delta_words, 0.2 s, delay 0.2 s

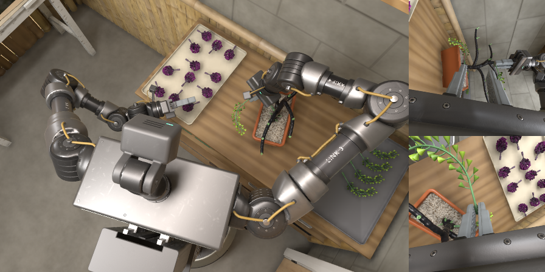R 131 973 429, -30 94 13, -61 -29 74, 7. L -87 1036 449, 96 3 29, 14 -93 -35, 36. Base. Camera 1983, -4 96 28, 100 4 0

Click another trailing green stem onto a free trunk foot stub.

R left 67 down 51 away 55 tipaway 8 cw 10 tipright 5 close 7 L right 0 B500500500
